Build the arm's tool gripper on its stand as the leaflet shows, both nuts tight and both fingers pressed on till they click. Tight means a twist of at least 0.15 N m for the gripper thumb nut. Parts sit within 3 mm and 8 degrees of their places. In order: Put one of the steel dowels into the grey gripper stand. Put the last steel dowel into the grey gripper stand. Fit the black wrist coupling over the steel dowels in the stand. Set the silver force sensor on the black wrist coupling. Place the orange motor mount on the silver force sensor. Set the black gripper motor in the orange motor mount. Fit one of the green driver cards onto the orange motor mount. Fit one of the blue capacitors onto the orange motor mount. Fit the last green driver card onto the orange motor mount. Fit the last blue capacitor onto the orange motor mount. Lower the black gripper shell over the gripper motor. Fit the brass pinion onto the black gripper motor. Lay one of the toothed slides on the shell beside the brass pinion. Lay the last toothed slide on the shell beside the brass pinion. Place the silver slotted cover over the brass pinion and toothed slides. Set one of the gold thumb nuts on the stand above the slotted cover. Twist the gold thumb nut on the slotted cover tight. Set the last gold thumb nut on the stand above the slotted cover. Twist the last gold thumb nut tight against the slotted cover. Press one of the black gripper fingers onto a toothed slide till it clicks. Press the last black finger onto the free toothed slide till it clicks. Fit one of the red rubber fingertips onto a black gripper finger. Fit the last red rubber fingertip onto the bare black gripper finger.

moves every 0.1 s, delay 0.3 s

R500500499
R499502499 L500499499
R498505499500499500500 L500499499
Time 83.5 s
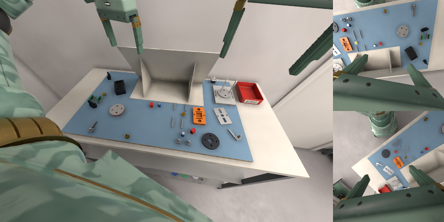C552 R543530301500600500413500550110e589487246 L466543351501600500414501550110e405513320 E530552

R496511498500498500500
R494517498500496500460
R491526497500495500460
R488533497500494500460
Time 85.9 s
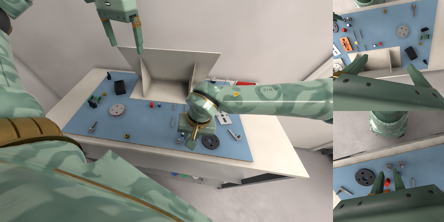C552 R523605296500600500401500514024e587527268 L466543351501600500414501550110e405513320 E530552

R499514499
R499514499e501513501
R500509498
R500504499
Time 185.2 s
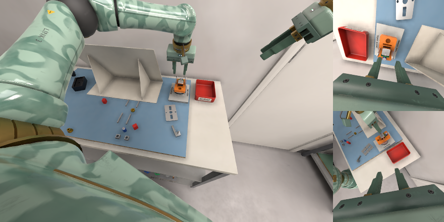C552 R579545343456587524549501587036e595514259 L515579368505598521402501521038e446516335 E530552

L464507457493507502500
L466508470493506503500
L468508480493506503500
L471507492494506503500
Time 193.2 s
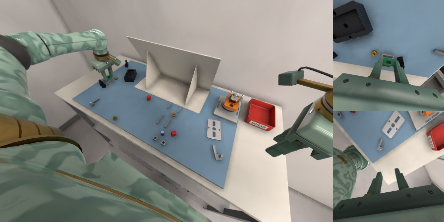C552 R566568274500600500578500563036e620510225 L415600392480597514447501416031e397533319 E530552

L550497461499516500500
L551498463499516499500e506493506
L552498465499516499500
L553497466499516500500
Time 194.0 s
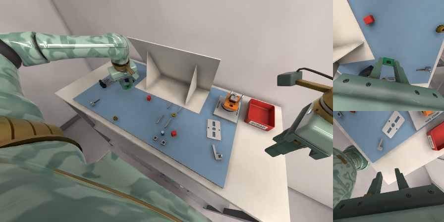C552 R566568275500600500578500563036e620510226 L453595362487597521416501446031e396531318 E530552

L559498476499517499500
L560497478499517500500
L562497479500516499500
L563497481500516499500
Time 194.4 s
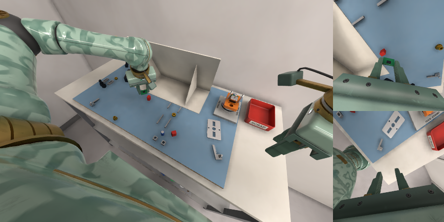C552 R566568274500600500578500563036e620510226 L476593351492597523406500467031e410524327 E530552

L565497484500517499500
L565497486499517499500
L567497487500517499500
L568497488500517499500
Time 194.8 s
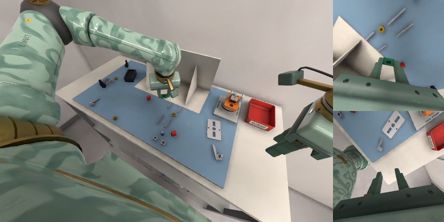C552 R566568274500600500578500563036e620510226 L501592343497597524401500489031e432520334 E530552

L569497491500516499500
L569497493500516499500
L571497495500517499500
L571497497500517499500
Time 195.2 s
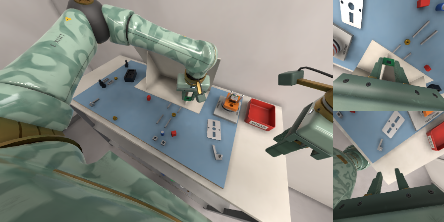C552 R566568274500600500578500563036e620510226 L528591338503597523401500513031e457520335 E530552

L567498499500515499500
L560500500501513498500
L544505500501510498500
L528508500501507499500
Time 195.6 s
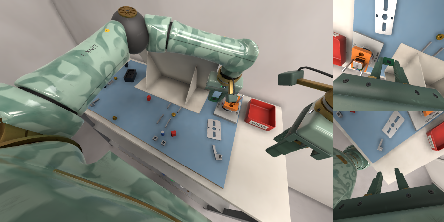C552 R566568274500600500578500563036e620510226 L557589336508597521407500536031e481526329 E530552

L513506500
L505503499
hold
hold
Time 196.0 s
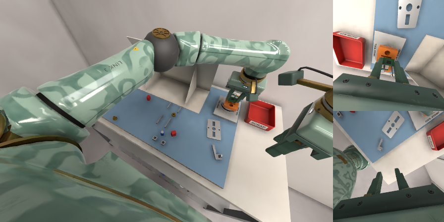C552 R566568274500600500578500563036e620510226 L576591336512597520413500549031e497532319 E530552

hold
L499502500
L499503500
L499503499
L500503499
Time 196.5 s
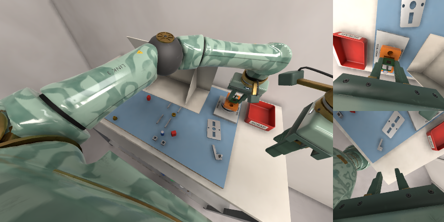C552 R566568274500600500578500563036e620510226 L578592336512597520413501550031e499533318 E530552

L500503499
L500502500
L499502500
L499504500
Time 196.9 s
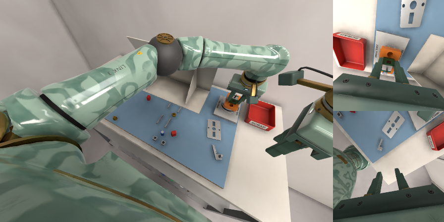C552 R566568274500600500578500563036e620510226 L577593336512597520413501550031e499534318 E530552

L499505500500500500500
L499507500
L499508500
L500500500500500500500
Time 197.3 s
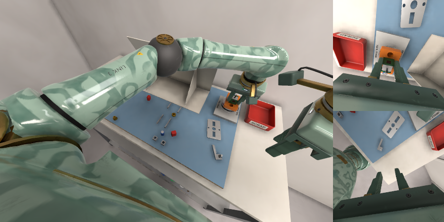C552 R566568275500600500578500563036e620510226 L578593336513597520413501550031e499534318 E530552

L500500500500500501500
L500500500
hold
hold
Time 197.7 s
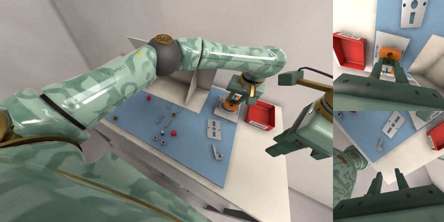C552 R566568275500600500578500563036e620510226 L578593336514597521413502550031e498534319 E530552

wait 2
L499502500
hold
L499503500
L499504500
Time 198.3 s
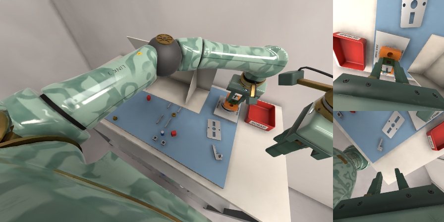C552 R566568274500600500578500563036e620510226 L577593336513597520413501550031e498534319 E530552

hold
hold
L499504499499501501500
hold
L500499499500501500500
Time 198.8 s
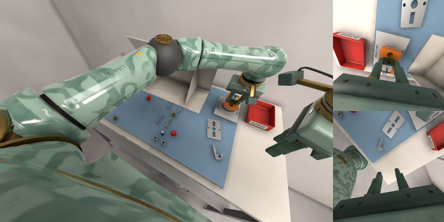C552 R566568275500600500578500563036e620510226 L578594336514597521413502550031e498534319 E530552

L500501500
L500503500
L500504500500499500500
L500504500500498500500
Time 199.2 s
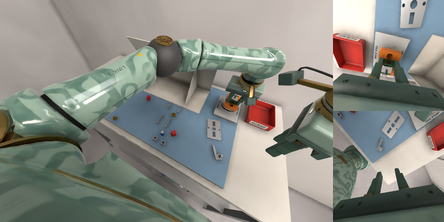C552 R566568274500600500578500563036e620510226 L577595336513597520414501551031e498535319 E530552

L500505500
L499504500
hold
hold
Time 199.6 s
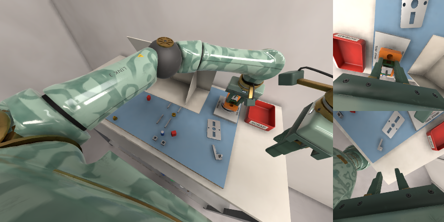C552 R566568275500600500578500563036e620510226 L578596336513597520413501550031e499536318 E530552

hold
L500500500
L499501500500501500515
L499501500500501500508
hold
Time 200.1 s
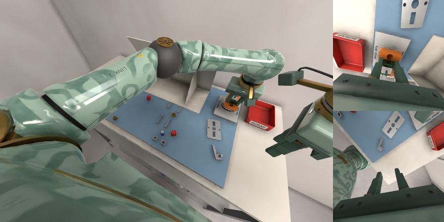C552 R566568275500600500578500563036e620510226 L577596336513597521413501549031e499536319 E530552

hold
hold
hold
L500492499
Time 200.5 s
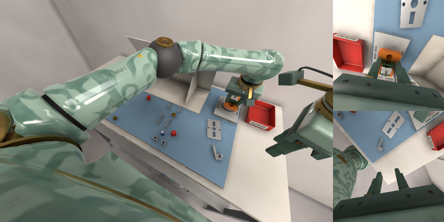C552 R566568274500600500578500563036e620510226 L577596336513597520414501550039e498536319 E530552

L498483498499500500493
L489475495498500501500
L478474491497500502500
L463486486495500503500
L450501481493500504500
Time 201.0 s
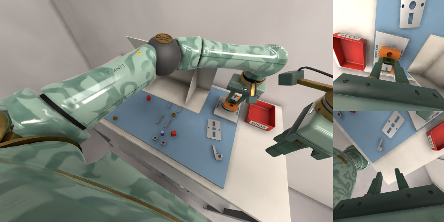C552 R566568274500600500578500563036e620510226 L576592336513597519413501550032e498534319 E530552

L442511478491500505500
L439514476490500506500
L438515475490500506500
L437515475490500507500
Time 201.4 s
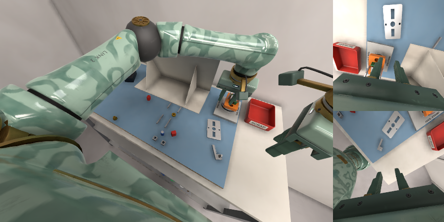C552 R566568274500600500578500563036e620510225 L560588329509599512414502550032e486528327 E530552

L438515475490500507500
L439514475490500506500
L438515475491500506500
L438515475491500506500
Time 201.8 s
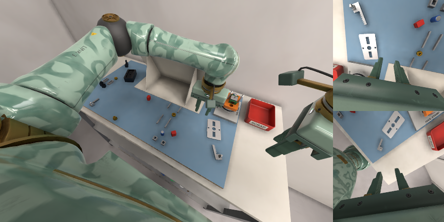C552 R566568274500600500578500563036e620510225 L535594319501600499414501550032e466528335 E530552

L442514477491500506500
L449512479491500506500
L463508485494500505500
L477505490496500503500
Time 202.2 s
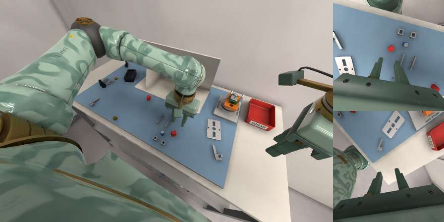C552 R566568274500600500578500563036e620510225 L510600309494599487414502550032e447531337 E530552

L489502495
L496501498
hold
hold
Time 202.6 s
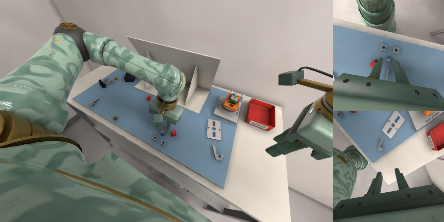C552 R566568274500600500578500563036e620510226 L496603304490597480413501550032e435533336 E530552

L500505500
L499511500
L499514500500499500500
L500514500
L500510500
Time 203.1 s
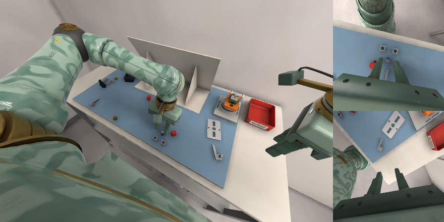C552 R566568274500600500578500563036e620510226 L496604304489597479414501550032e435534336 E530552

hold
hold
L500500499500500500476
hold
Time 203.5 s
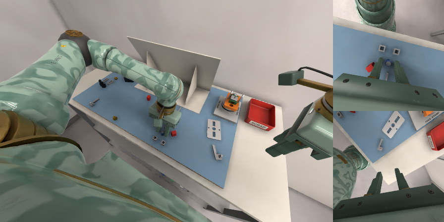C552 R566568274500600500578500563036e620510225 L496609304489597479413501549032e435538337 E530552

hold
hold
hold
hold
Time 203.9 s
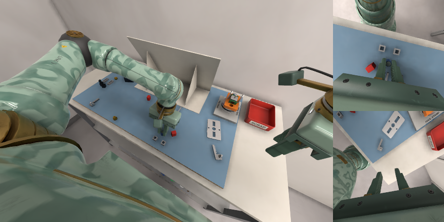C552 R566568274500600500578500563036e620510226 L496610304489597479413501549015e435538337 E530552

R504500497 L501492499500503500500
R510500494 L504483499500507500500
R519499488 L511472499501518500500
R526499484 L519467499500529500500
R531500481 L526472500500539501500
R530500482 L530483502500545501500
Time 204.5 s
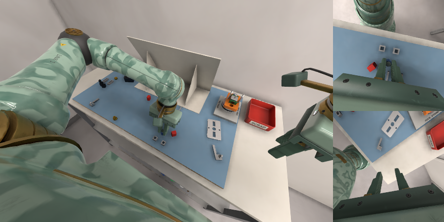C552 R568568273500600500578500563036e621510223 L497606304489597480415501553015e436536337 E530552

R523500487 L533491505500547500500e544504498
R513500492 L534494507500547499500
R505499496 L535495509501547499500
L537495511501547499500
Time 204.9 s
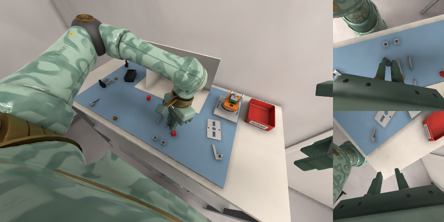C552 R579568267500600500578500563036e625513210 L506596304480597488454501589015e451529337 E530552

L540495513501547500500e532515492
R500500500 L541496515501547500500
L542496517501547499500
L543496518500547499500
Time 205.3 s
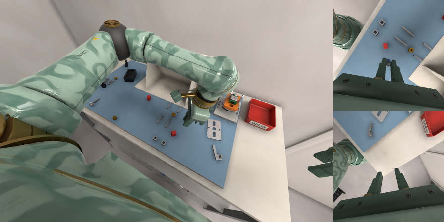C552 R583568264500600500578500563036e626514205 L521593308478597503520501598015e467532335 E530552

L545495520500547499500e523531488
L547495522501547498500
L549495524501548498500
L549496525502547498500e524527479
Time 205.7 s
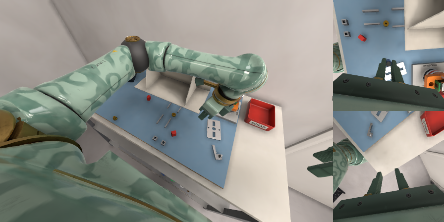C552 R583568265500600500578500563036e626514206 L539591315485598516578502563015e479540331 E530552

L548498526502545498500e525521477
L546501526502543498500
L535506521501533498500
L523508514502521498500
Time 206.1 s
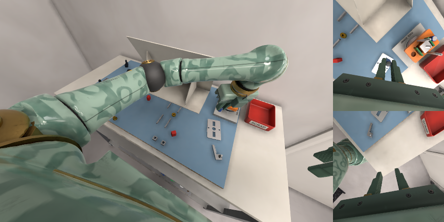C552 R583568265500600500578500563036e626514205 L559589324500598521600501499015e490553323 E530552

L511505508502510498500
hold
hold
L499500501500500500500
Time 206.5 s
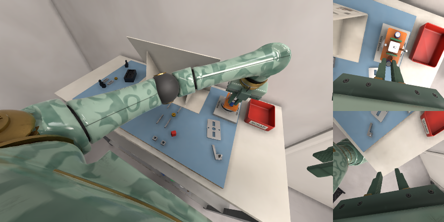C552 R583568265500600500578500563036e626514206 L574591332511598519588499453015e499557315 E530552

hold
L500500500
hold
L500501500
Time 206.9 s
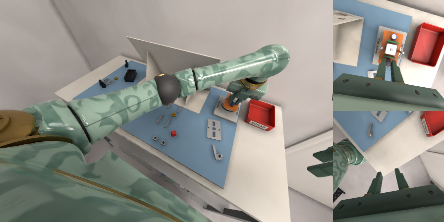C552 R583568265500600500578500563036e626514206 L576592333512597519587499450015e499557315 E530552

L500503500
L500503500
L500502499
L499502499
L499503499
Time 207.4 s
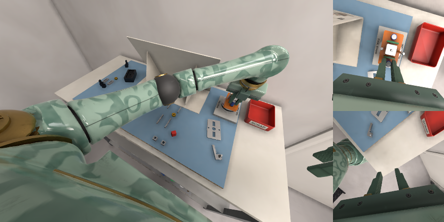C552 R583568265500600500578500563036e626514206 L576593333512597519587499450015e499557314 E530552

L499503500
L500503500
L500502500
L500503499
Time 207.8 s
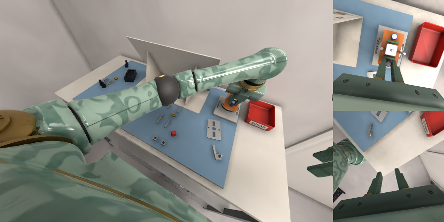C552 R583568265500600500578500563036e626514206 L576594333512597520587499450015e499558314 E530552

L499503499
L499502500
hold
hold
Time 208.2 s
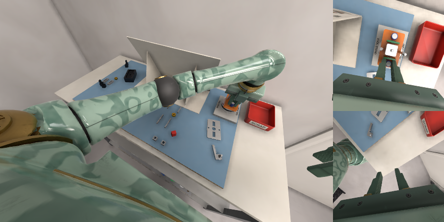C552 R583568265500600500578500563036e626514206 L576595333512597519587499450015e499559314 E530552

L500500500500500500515
L500500500500500500508
hold
hold
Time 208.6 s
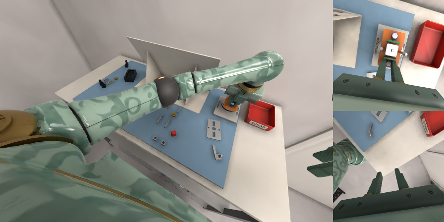C552 R583568265500600500578500563036e626514206 L576596333512597519587499450017e499559314 E530552

hold
hold
R495504502500496500487 L500491499
R488511506500490500500 L500481499
R476521512500481500500 L499465500
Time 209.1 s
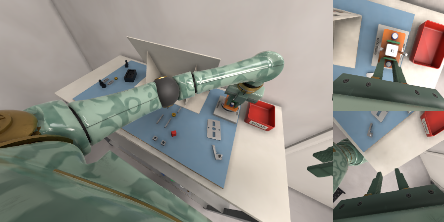C552 R583568265500600500578500563036e626514206 L576596333512597519587499450023e499559314 E530552

R466529517500473500500 L499452501
R458536521500467500500 L498442503500499500500
R455541523500464500500 L494440507500499500540
R456547523500465500500 L486445519501498500540
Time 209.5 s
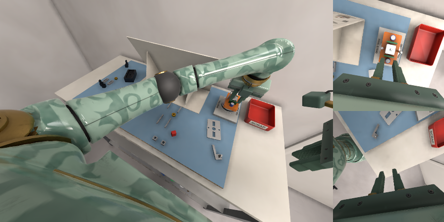C552 R576574268500600500564500576023e625515212 L576586333512597519587499450023e499555315 E530552

R460550520501468501500 L478453533502497499537
R470543515501476501500 L469469544502496499500
R481530509501485501500 L463484550502495499500
R491515504501493501500 L459494551503495499500
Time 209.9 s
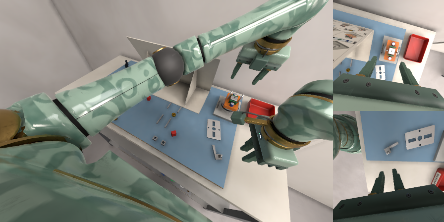C552 R558593277501600499520501598023e618520236 L572562339512597521588499452074e500540317 E530552

R497505501 L456498550504495498500
L454499548504494499500
L453499546503494499500
L452500542503495499500
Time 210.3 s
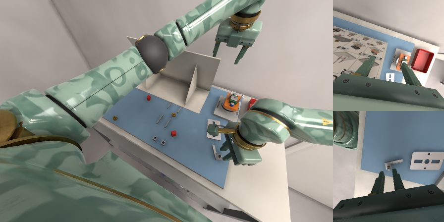C552 R551604280500600500501500600023e613527247 L556556360513596525591499457074e490536325 E530552

L451500539504495499500
L449499537504494499500
L447499535503494499500e467509509
Re498495501 L446499532503495499500
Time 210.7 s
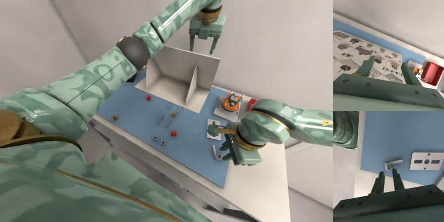C552 R551604280499600500501500600023e613527247 L537556379513594530594499465074e475539332 E530552

L445499529503495500500
L443498527504494500500
L442500524504494499500
L440500522504495499500
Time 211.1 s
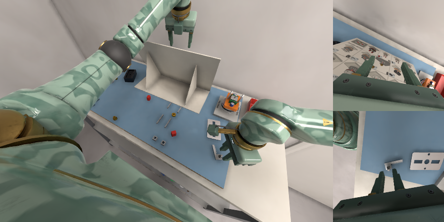C552 R551604280499600500501500600023e612527247 L514556393512593536596498472074e461543336 E530552

L439499519503495500500
L437498517503494500500
L436499514503494500500
L434499512504495500500
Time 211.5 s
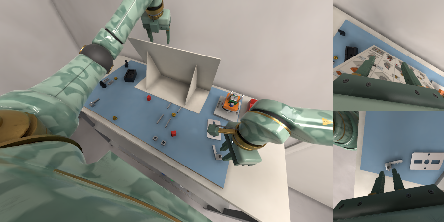C552 R551604280499600500501500600023e612526247 L490556403510590542598499480074e445546337 E530552

L434499509504495500500
L438499506503495499500e466505489
L445499504502495499500
L461499502502497500500
